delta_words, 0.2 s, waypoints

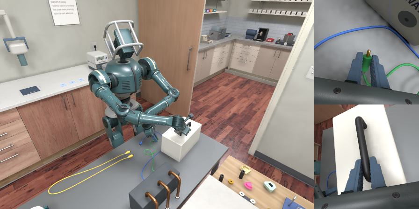R 180 713 854, 27 74 62, 76 23 -61, 14. L 14 875 933, 46 89 -6, -14 1 -99, 16. Base. Camera 899, 1 53 85, 100 -2 0

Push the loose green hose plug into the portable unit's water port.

R down 15 near 1 cw 1 tipleft 1 close 14 L right 6 down 7 near 2 tipaway 0 open 14 B500500500
